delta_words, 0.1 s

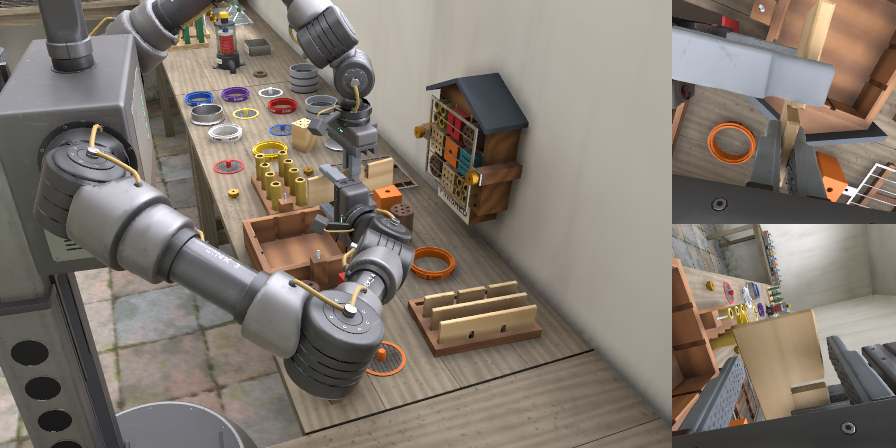R -19 575 1021, -47 0 88, 1 -100 0, 73. L 29 568 1049, 0 100 0, -46 0 89, 7. Base. Camera 1585, 0 54 84, 100 0 0

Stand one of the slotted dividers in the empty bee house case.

R right 0 tipaway 0 open 5 L right 0 tipaway 0 close 7 B500500500
